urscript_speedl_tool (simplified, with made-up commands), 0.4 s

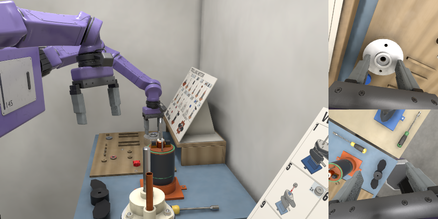R -163 200 686, 13 98 -12, -66 0 -75, 94. L -53 462 1308, 0 100 0, -92 0 -40, 56. Base. Camera 535, 0 26 97, 100 0 0

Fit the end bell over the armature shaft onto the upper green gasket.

right: speedl(in_tool([0.000, 0.000, 0.000, 0.00, 0.00, 0.00]), a=5)
right: rq_move(0)
left: speedl(in_tool([-0.001, 0.000, 0.018, 0.00, 0.00, 0.00]), a=5)
left: rq_move(102)
set_base([0.000, 0.000, 0.000])
